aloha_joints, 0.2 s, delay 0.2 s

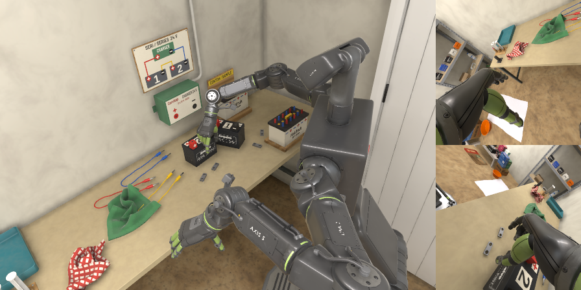R joints 89 38 -108 63 136 -62 -79, 555 -197 139, -1 0 -100, 3 100 0, 50, tips 15 2 125, 15 91 126, 6 43 74, -10 40 66, -21 39 60. L joints 60 118 -49 142 81 -64 52, 299 400 305, -1 1 -100, -96 -29 1, 96, tips 15 12 123, 21 -106 124, 4 -106 125, -13 -107 122, -28 -104 102. Torso joints 448. Base. Camera -21 816 1040, 37 -70 -61, -91 -40 -10
[1.049, 2.062, -0.850, 2.478, 1.414, -1.110, 0.913, 1.00, 0.015, 0.012, 0.123, 0.021, -0.106, 0.124, 0.004, -0.106, 0.125, -0.013, -0.107, 0.122, -0.028, -0.104, 0.102, 1.552, 0.659, -1.876, 1.096, 2.371, -1.082, -1.384, 0.53, 0.015, 0.002, 0.125, 0.015, 0.091, 0.126, 0.006, 0.043, 0.074, -0.010, 0.040, 0.066, -0.021, 0.039, 0.060, 0.448, 0.000, 0.000, 0.000]

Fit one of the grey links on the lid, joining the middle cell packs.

[1.049, 2.063, -0.852, 2.479, 1.414, -1.108, 0.913, 1.00, 0.015, 0.012, 0.123, 0.021, -0.106, 0.124, 0.004, -0.106, 0.125, -0.013, -0.107, 0.122, -0.028, -0.104, 0.102, 1.379, 0.603, -1.825, 0.975, 2.348, -1.027, -1.493, 0.52, 0.015, 0.002, 0.125, 0.015, 0.091, 0.126, 0.006, 0.043, 0.074, -0.010, 0.040, 0.066, -0.021, 0.039, 0.060, 0.448, 0.000, 0.000, 0.000]
